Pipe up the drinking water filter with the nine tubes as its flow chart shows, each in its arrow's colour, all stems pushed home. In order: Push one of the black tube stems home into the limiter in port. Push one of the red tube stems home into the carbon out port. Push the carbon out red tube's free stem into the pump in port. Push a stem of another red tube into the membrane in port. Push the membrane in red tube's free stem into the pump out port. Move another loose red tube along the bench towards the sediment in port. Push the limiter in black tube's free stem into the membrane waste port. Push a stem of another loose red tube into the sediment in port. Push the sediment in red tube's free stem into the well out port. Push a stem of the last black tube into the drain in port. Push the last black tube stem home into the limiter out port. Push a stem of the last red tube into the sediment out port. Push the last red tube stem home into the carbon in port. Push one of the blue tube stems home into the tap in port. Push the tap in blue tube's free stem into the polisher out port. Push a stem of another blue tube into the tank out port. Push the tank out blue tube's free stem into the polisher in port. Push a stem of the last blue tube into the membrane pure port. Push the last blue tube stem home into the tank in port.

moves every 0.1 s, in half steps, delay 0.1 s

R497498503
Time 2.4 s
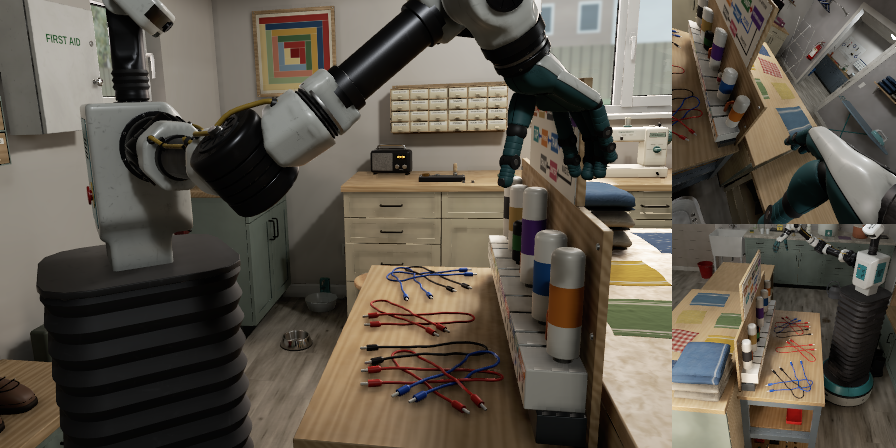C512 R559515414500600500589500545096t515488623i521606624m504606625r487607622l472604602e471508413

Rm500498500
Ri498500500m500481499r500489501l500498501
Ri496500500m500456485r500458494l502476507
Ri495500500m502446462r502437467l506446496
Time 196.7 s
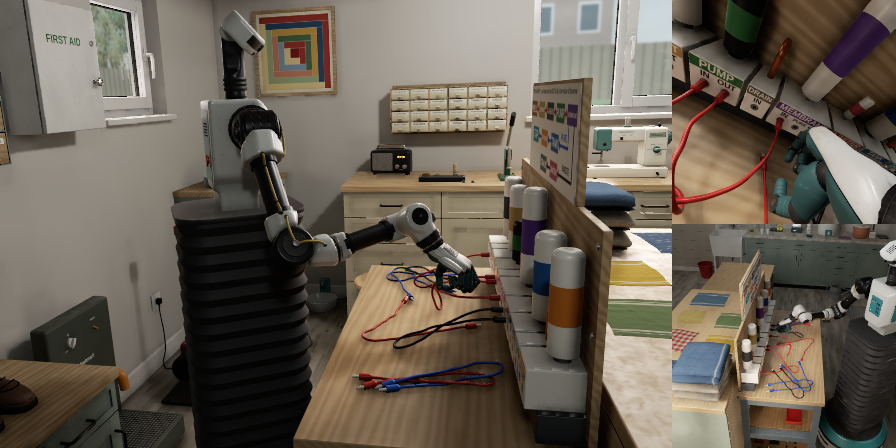C512 R570615588500600508595502468013t517527607i517567608m506544574r490540566l479539559e469579573

R480504536486434504500
R484502528489446501500
R489500517494468500500
hold
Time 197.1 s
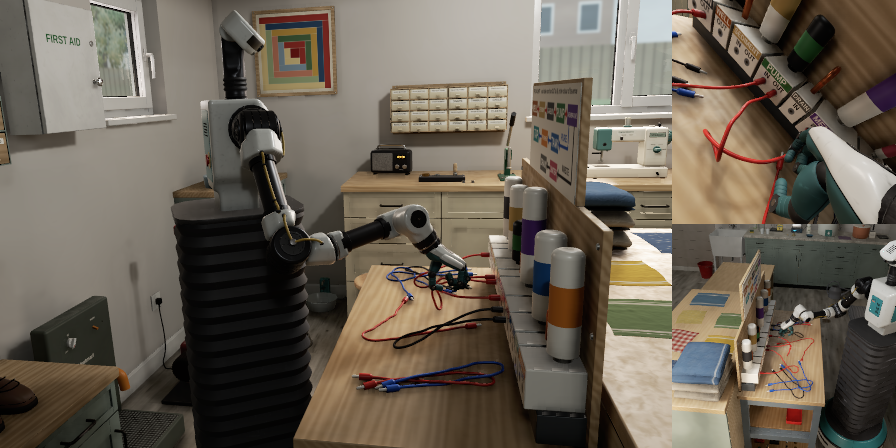C512 R566616594497600498599504510013t517527607i517567608m506544574r490540566l479539559e467578570

hold
hold
hold
R500498503
hold
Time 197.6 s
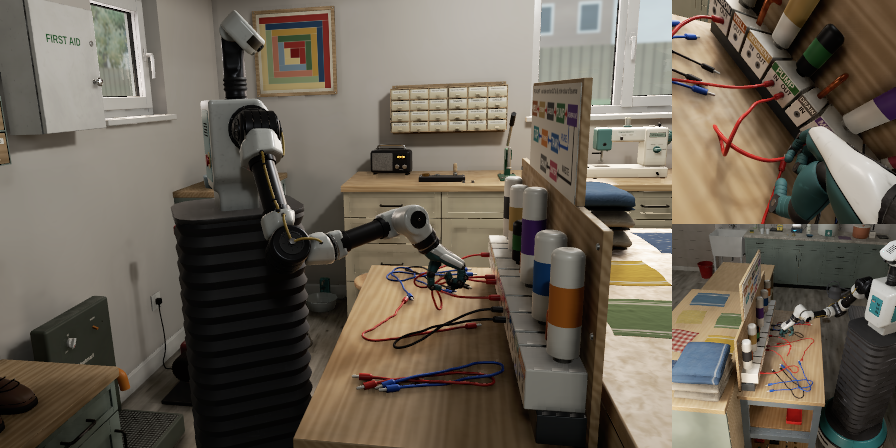C512 R566616594497600498599504514013t517527607i517567608m506544574r490540566l479539559e467577569

hold
R500498503
hold
hold
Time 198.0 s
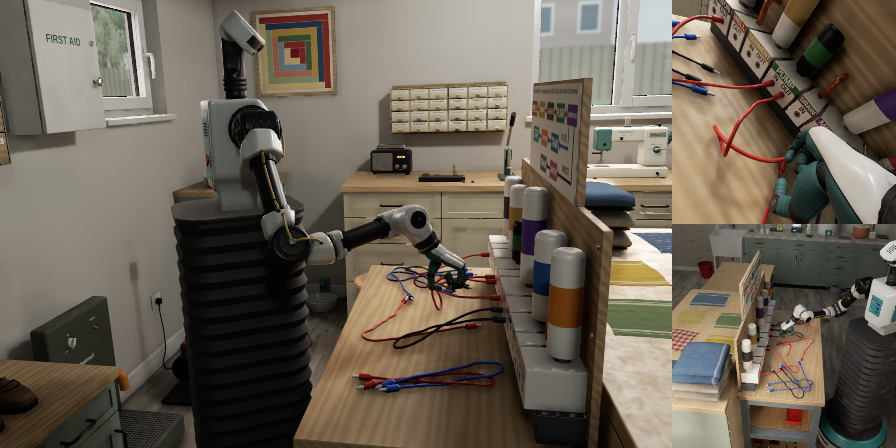C512 R566617595496600498599504514013t517527607i517567608m506544574r490540566l479539559e467577570

hold
R493500515496476499500
R485502527491452498500
R479504537487434497500
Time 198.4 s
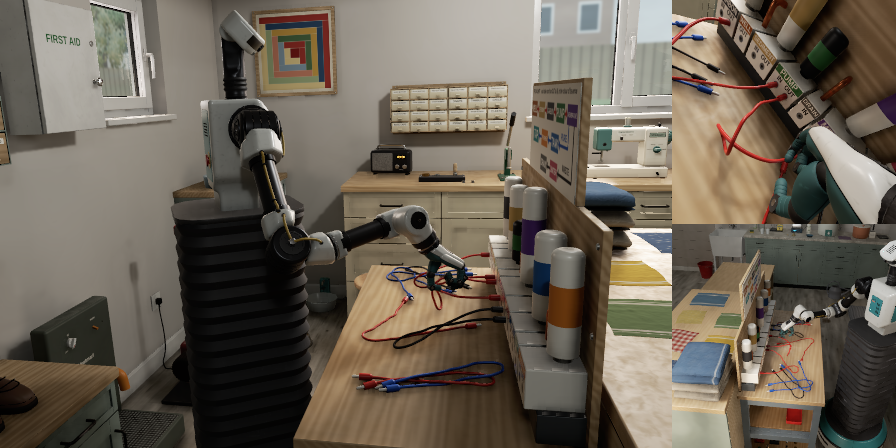C512 R566617596497600496597504523013t517527607i517567608m506544574r490540566l479539559e467577570

R479504537485432495500
R479504537487432494500
R479504537490432494500
R479506537491432492500
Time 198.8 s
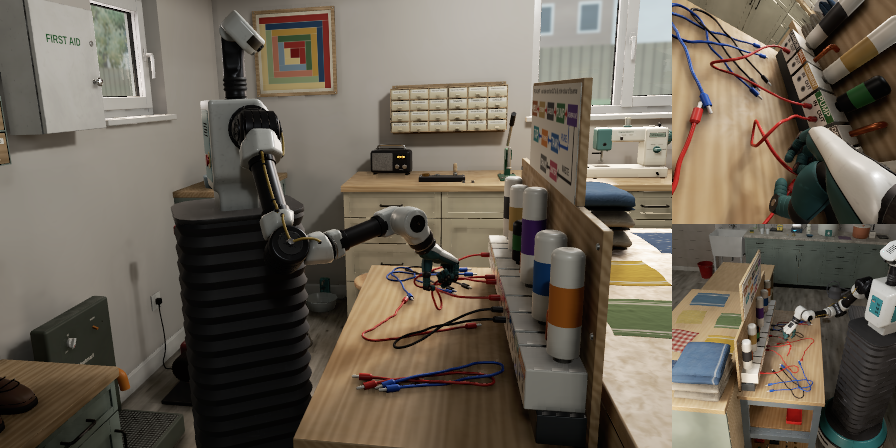C512 R562618602504599487578505562013t517527607i517567608m506544574r490540566l479539559e466577569

R479506537491434492500
R479506540492432491500
R479504540493432489500
R479504537495432488500
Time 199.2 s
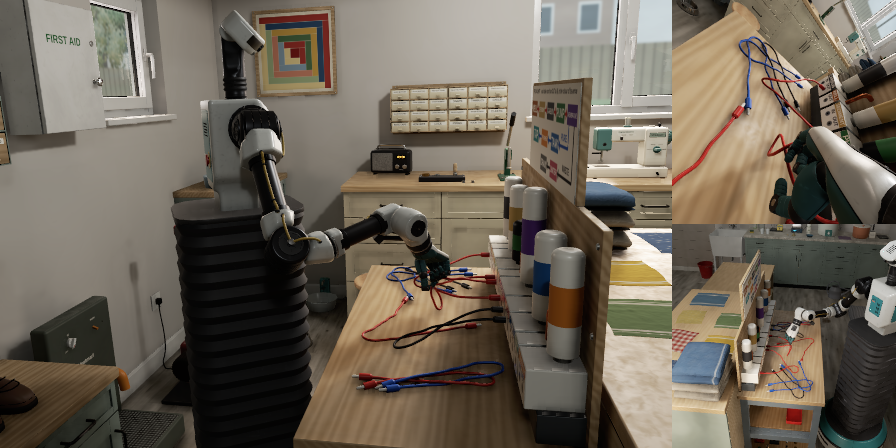C512 R558620609516598486545506589013t517527607i517567608m506544574r490540566l479539559e466578570

R477504536495432488500
R477506536498434487500
R479506537498434487500
R479506537500434487500
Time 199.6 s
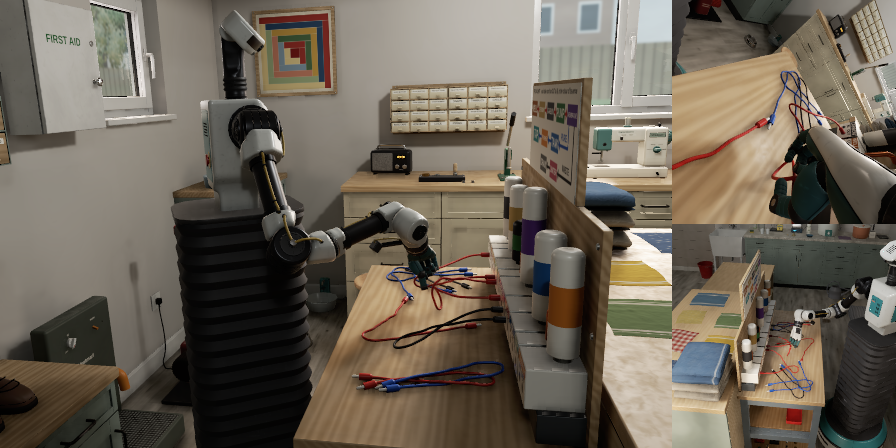C512 R555621616530595493503506600013t517527607i517567608m506544574r490540566l479539559e467578571

R479506537500432487500
R477506536503432487500
R477506536505432488500
R479506534505434488500
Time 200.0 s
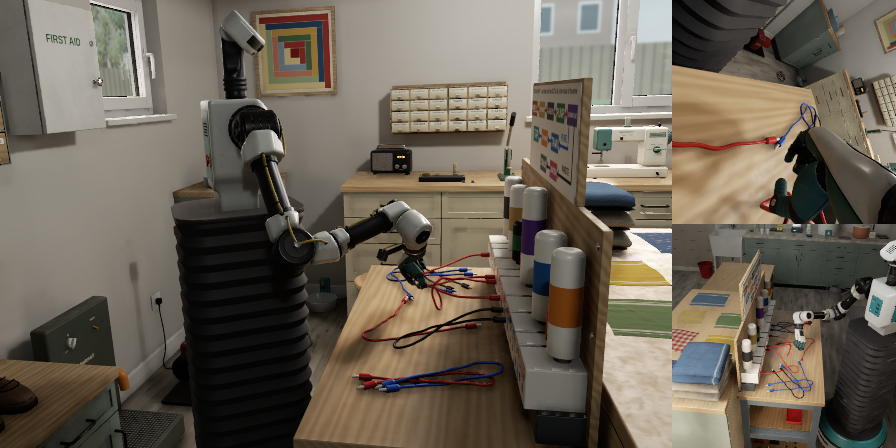C512 R551622623538592509460507591013t517527607i517567608m506544574r490540566l479539559e470580575

R479506534506434490500
R479506534508436491500
R480504533508438491500
R483504530506444492500
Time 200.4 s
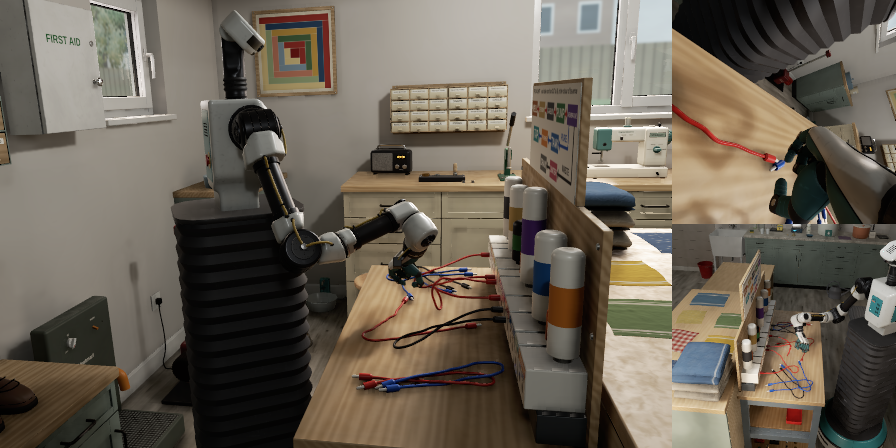C512 R547624630536589529426508567013t517527607i517567608m506544574r490540566l479539559e473582582

R484504525507452495500
R487502521505462497500
R490502515505472497500
R495500509501484498500
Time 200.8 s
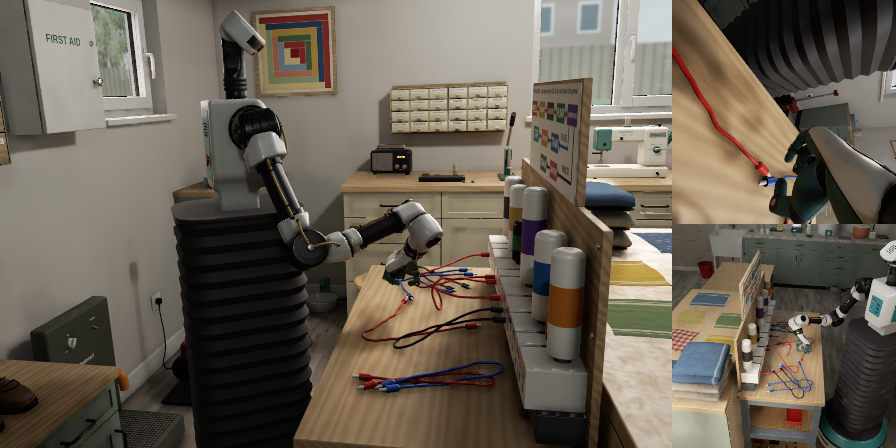C512 R544625635528586543410509542013t517527607i517567608m506544574r490540566l479539559e477584590

R497498503
hold
hold
R497518497507500504500
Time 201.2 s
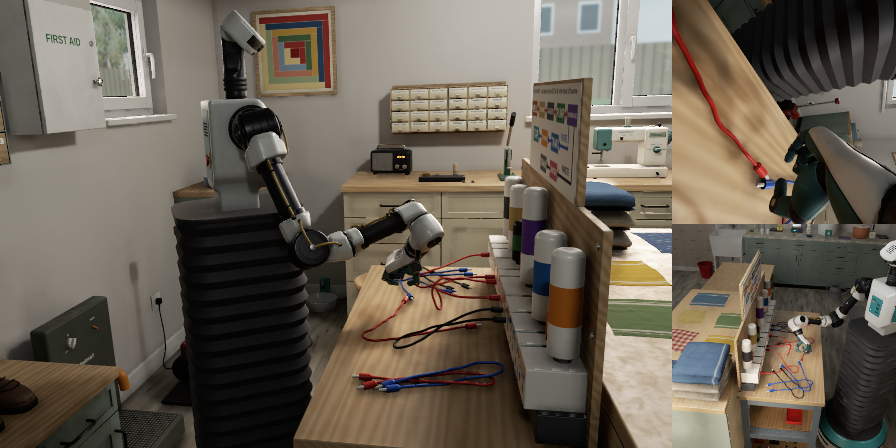C512 R544625636526586545408509538013t517527607i517567608m506544574r490540566l479539559e478584592

R497540495515498507500t500503499i500497499m500500499r500501499
R497556492518498510500t500501500i500499500m499500500r500501500
R498556493515498507500t501504499i501496499m500500499r500500499l500500499
R498548496509498505500t500499500i500500501m500500501r500500501l500499500
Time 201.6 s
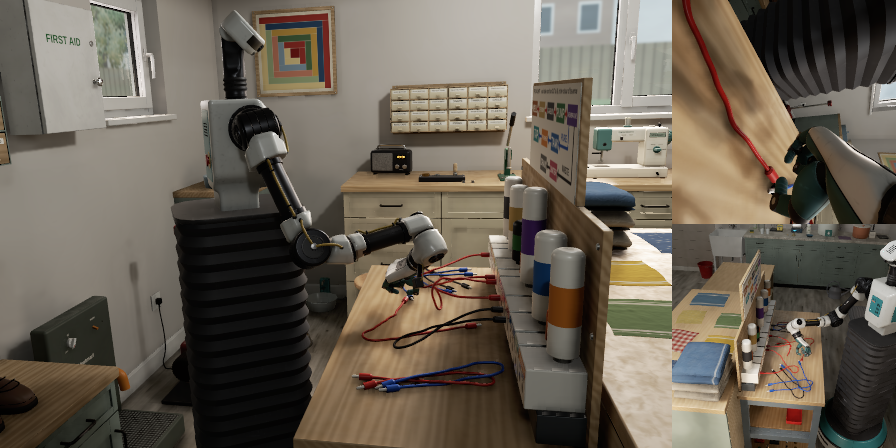C512 R543633635522582552407501537011t517529606i517565607m506543574r490541566l479539559e479583591

R498538499506498502500t500499500
R499520502l500500501
hold
hold
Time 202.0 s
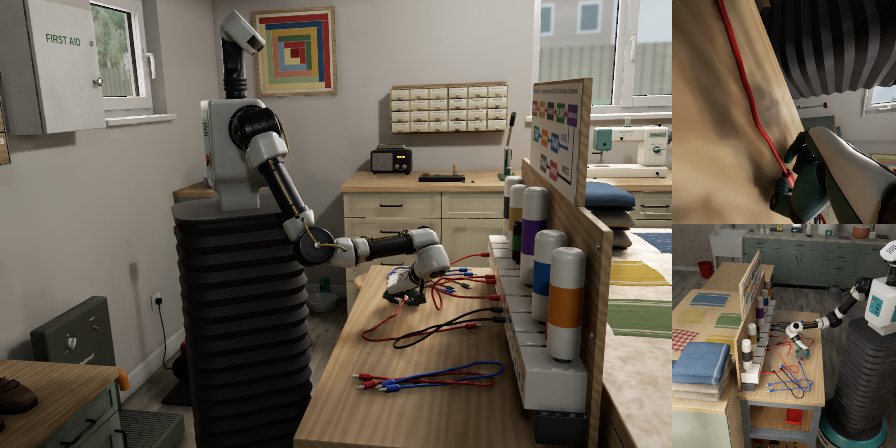C512 R543639635520581556407498536011t517529606i518565607m506543574r490540566l478539560e481583593

Rt500504501i500496501
hold
Ri501495500
Rt501503500i501495500
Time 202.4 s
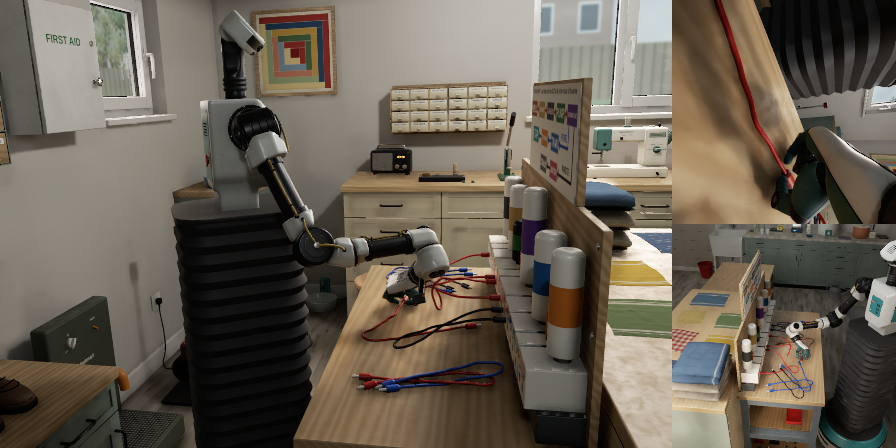C512 R543639635520581556407498536007t517532606i518563608m506543574r490540567l478539560e481583593

Ri501495500
Rt501502500i501495500
Rt500497500i500495500
hold
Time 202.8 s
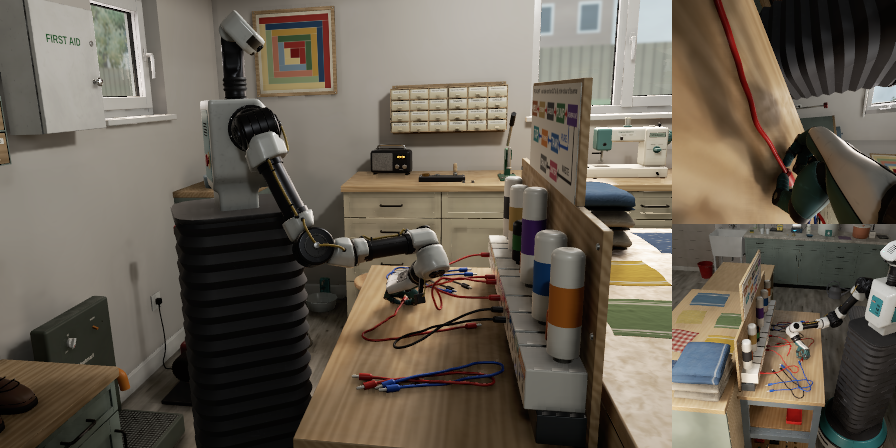C512 R543639635520581556407498536002t517534606i519559607m506543574r490540567l478539560e481583593

Ri500496501
Rt501504499i501496499m500500499r500500499l501500499
Rt503516493i503487493m500500497r500500497l501500497
Rt504525485i505480485
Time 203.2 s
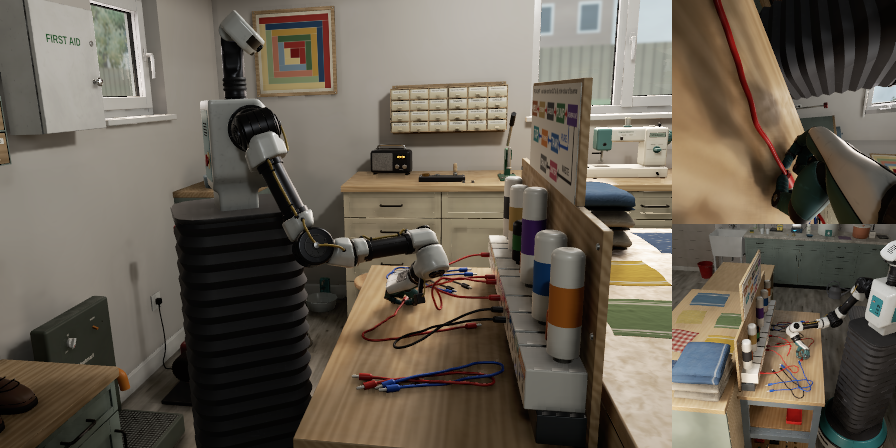C512 R543639635520581556407498536000t517534605i519555606m506543574r490540566l479539559e481583593

Rt504525484i505479484m500500497r500500497l501500497
Ri505480486m500500497r500500497l501500497
R497500500m500500497
Rt503522484i505479485m500500497r499500497l500500498
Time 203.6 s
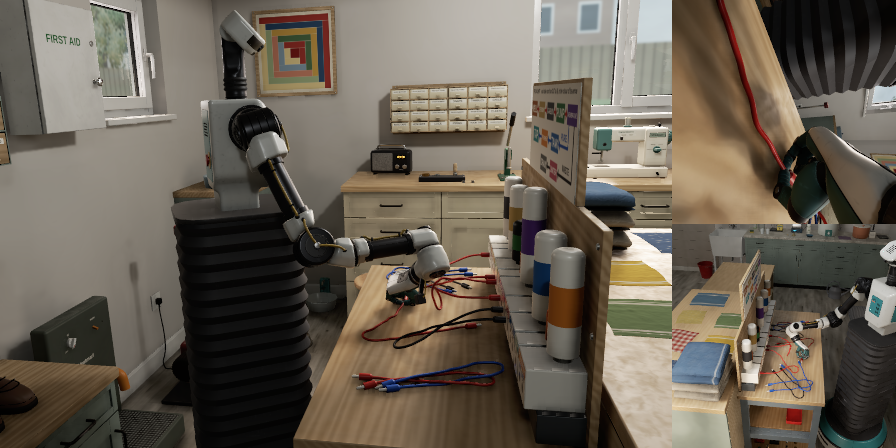C512 R543639635520581555407498536000t519539604i519552605m506543569r491540562l480539555e481583593

Rt503523483m500500497r499500497l500500498
Ri505478484m500500497l500500498
Rt503523483m500500497r500501497l500501498
hold
R497498503t503524482m500501498l500501499
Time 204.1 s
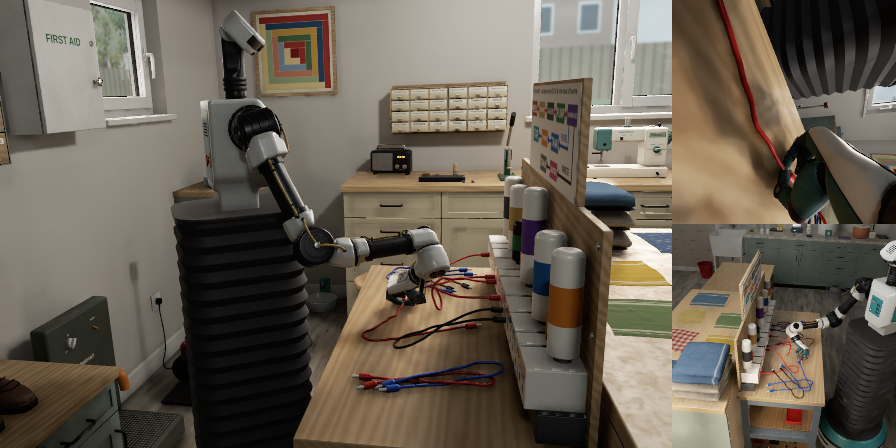C512 R543639634520581555407498536000t519540604i519552606m507544565r490541558l479540552e481583593

R499482502r500501499l500501499
R499460504i505477483m500501499
R496428502t503523483m500501499r500501499l500501499
R486404501499498502500t502520486i504481486m500501498r500501499
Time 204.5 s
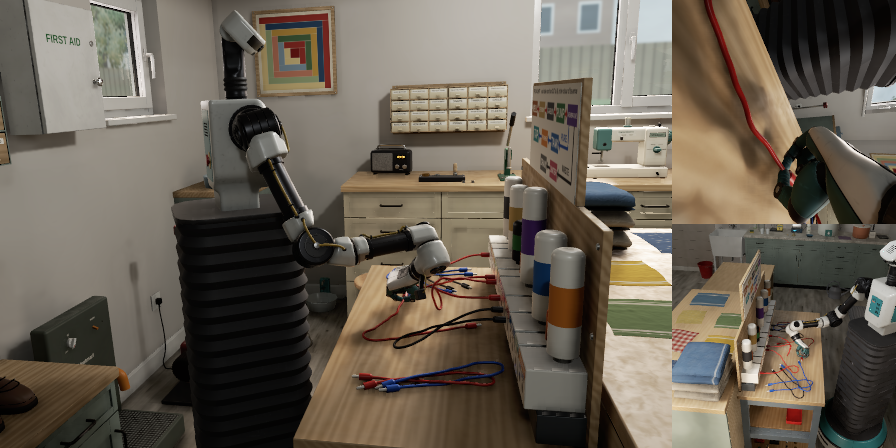C512 R543635635520581555407498536000t518539605i519552606m507545563r490542557l478541551e481583592

R474386496499494502500t502517490i504484490m500501498r500501498l500501499
R466380497500492503500t502516491i503485491
R461380496502492504500t502519488i504483488r499501499
R460378495502490504500t503522485i505481486m500499501r499501500
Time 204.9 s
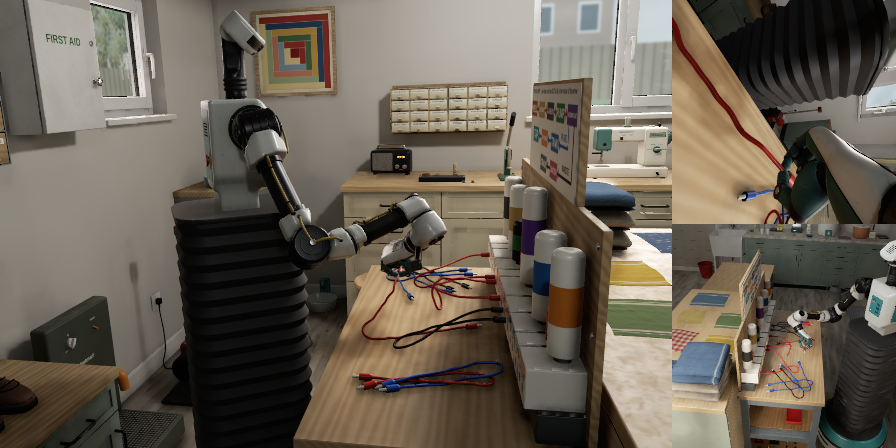C512 R538614634518581555406498533000t518538607i519552607m507546561r490543555l478542550e479580582

R460376495502490504500t503524482i505479483l500500501
R461376496503490503500t504526480i506477481
R466376497503490503500t504527478i506476479m500500501
R467376498503490505500
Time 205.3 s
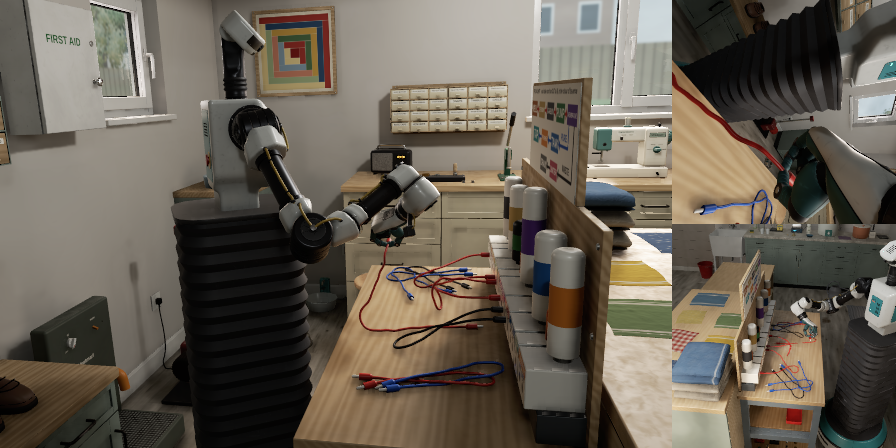C512 R531592633513581557404496528000t518539606i519552607m507545562r489543555l478542551e481570568

R470376498503490505500
R472374499502490504500
R473374498502490504500
R476380498502490504500
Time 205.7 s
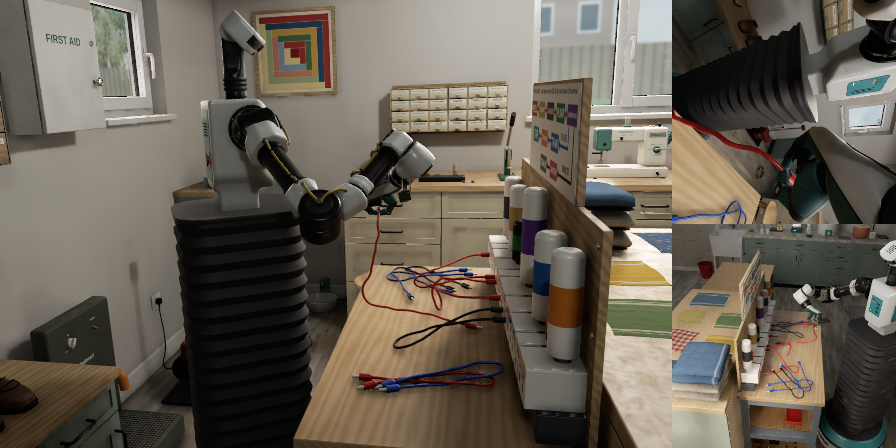C512 R525568632507581558403493521000t518539606i519552607m507545563r489543555l478542551e487555557

R484418500
hold
hold
hold
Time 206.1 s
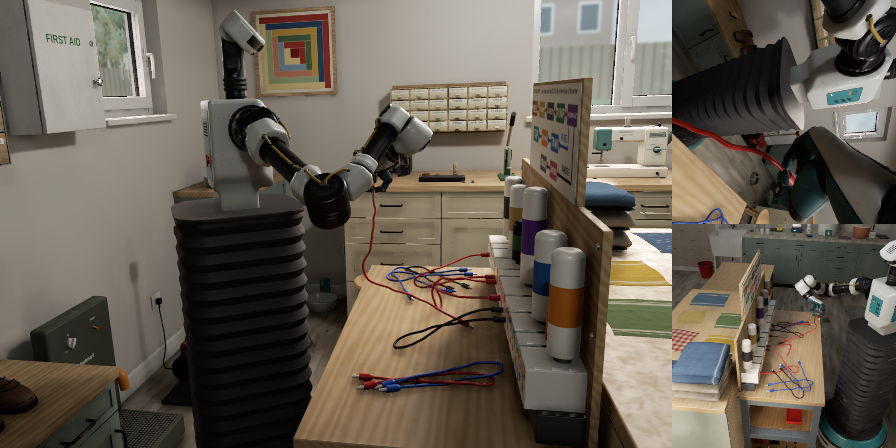C512 R522555631504581559402492518000t518539606i519552607m507545563r489543555l478542551e492546553

Rt503524483i505478483
Rt502520486i504481486m500501498r500501499l500500499
R499490504t501516490i503485490
R498452509500502500500t501514492i503487492
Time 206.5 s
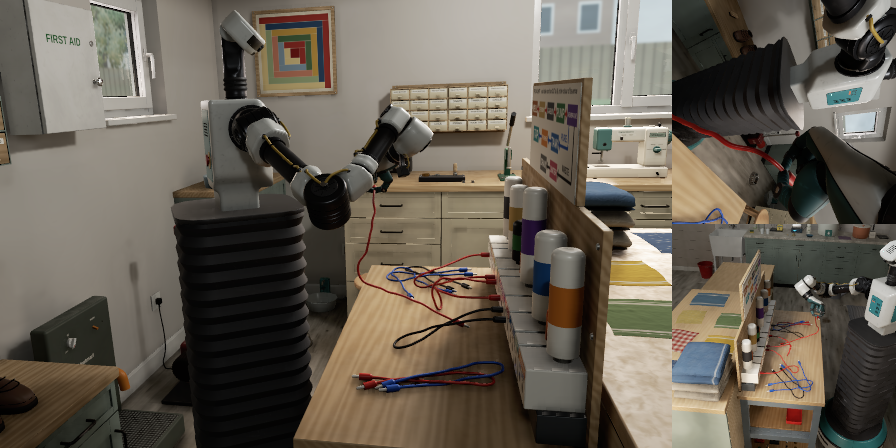C512 R522555631504581559402492518000t518539607i519552608m507546561r490544555l477542550e492546553

R500416516499506502500t501514491m500500501l501500500
R521422537499524502500r500500501
R547464556499542502500t502516490i503486490m500499501l501500501
R565516569498554499500t502519488i504483488r500499501
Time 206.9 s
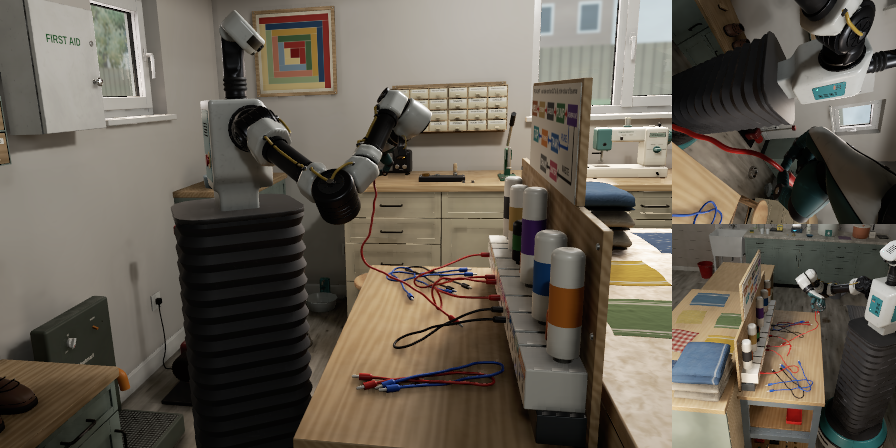C512 R525544635509581558404491527000t518538607i519552608m507546562r490544555l478542550e497544556

R574550568497556497500t503521485i505481485m500500501
R573570565497558497500t503523483i505479483
R574580561497558497500t504526480i506477481
R574584555497558497500t504528477i506476478
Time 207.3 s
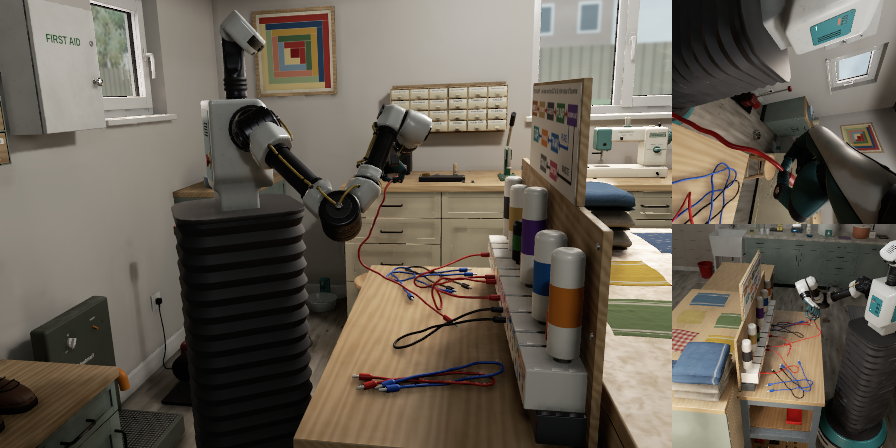C512 R539553647529582550420492559000t518539607i519552608m507545563r490543556l478542551e499558569

R573586549495556496500t504527478
R575590545495556496500
R574590539494556498500
R574592534494556498500
